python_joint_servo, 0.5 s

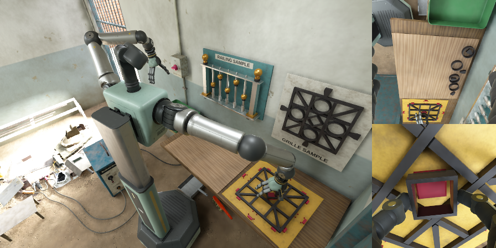R joints 66 91 -109 75 -45 18 -43, 291 -680 46, 6 11 -99, -53 85 7, 49, tips 0 -35 145, 23 78 145, 0 32 146, -23 78 145. L joints -18 135 40 119 -63 45 -34, 444 244 488, 5 -17 -98, 98 -17 8, 126, tips 0 76 145, 23 -74 147, 0 -74 147, -23 -74 147. Torso joints 840. Base. Camera -403 -732 1058, 57 53 -63, 61 -78 -10
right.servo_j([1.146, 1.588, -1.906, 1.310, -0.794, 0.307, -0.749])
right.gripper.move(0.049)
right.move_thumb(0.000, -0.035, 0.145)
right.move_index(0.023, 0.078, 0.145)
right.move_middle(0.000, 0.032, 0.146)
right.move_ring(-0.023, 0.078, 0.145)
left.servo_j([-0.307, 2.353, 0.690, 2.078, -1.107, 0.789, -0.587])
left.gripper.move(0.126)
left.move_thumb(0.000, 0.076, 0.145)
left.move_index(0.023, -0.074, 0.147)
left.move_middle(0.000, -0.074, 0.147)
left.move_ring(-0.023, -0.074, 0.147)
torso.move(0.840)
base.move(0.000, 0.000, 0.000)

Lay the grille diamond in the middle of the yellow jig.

right.servo_j([1.135, 1.572, -1.913, 1.293, -0.776, 0.315, -0.744])
right.gripper.move(0.035)
right.move_thumb(0.000, -0.024, 0.143)
right.move_middle(0.000, 0.015, 0.143)
